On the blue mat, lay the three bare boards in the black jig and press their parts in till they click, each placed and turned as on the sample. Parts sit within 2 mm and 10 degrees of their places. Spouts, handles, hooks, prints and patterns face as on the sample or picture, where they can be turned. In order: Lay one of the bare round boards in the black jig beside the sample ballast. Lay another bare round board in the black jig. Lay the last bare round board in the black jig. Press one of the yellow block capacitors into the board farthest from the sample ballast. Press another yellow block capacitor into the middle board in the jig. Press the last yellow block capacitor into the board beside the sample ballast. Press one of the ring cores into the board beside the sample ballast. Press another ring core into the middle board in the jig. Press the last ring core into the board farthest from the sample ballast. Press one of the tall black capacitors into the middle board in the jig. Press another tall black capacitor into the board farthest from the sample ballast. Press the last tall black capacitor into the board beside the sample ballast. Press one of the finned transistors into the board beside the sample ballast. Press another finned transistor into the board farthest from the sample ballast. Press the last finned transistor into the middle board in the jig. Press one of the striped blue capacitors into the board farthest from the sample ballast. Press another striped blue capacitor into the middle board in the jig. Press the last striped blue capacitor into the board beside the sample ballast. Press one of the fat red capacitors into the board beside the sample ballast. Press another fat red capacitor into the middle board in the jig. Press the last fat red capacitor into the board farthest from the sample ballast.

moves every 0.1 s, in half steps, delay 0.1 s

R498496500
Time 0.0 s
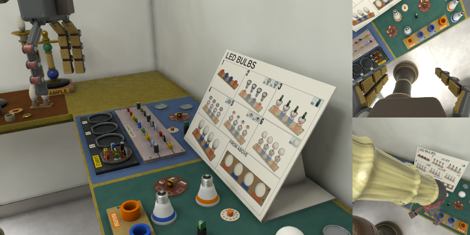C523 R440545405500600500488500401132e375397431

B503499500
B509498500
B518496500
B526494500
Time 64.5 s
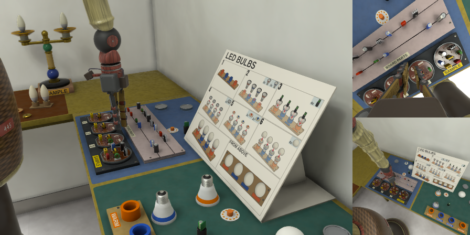C523 R445611509500600499473499404017e418441492

R538494601502610500500
R531496586502592500500
R523496566502570500500
R511500535502542500500
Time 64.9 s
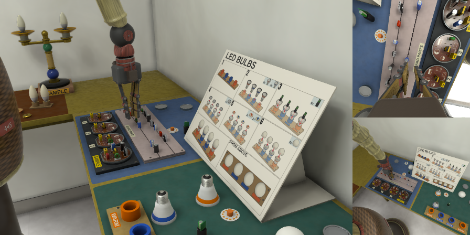C523 R453611529500600499415499447017e417446502

R505502516502520498500
R500510500
R498512498
R498510498
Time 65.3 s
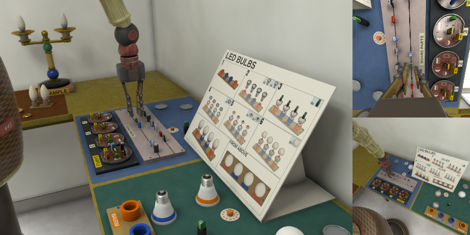C523 R455612535500600499406500465017e418449505

hold
hold
hold
hold
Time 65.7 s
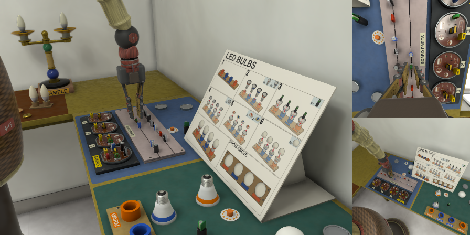C523 R455614535500600500407500464017e418450505

hold
R498504498500504500500
R498512498500508500500
R498518498
R498516500502502500483
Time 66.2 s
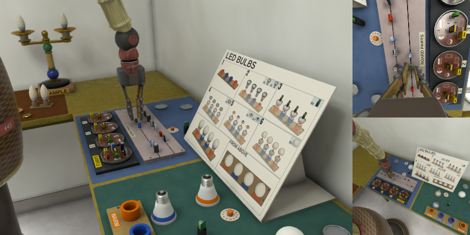C523 R455616534500600500405500467017e418452505

R498510498
R498504498
R498498498
R498498498
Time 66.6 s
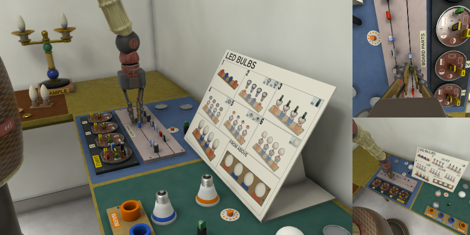C523 R455618535500600500405500468010e419454505

hold
hold
hold
hold
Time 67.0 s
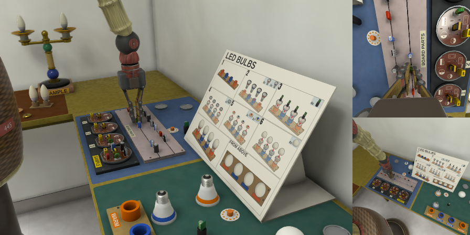C523 R455619535500600500405500467007e419454506

R498486498
R496474498
R496462496500496498500
R489462493498488500500
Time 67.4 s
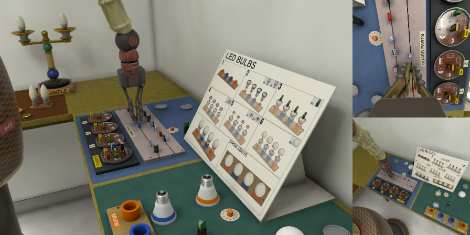C523 R455616535500600500405500467007e419452505

R479472486500466500500
R464486475500442500500
R449496464500416500500
R440498457498398500500
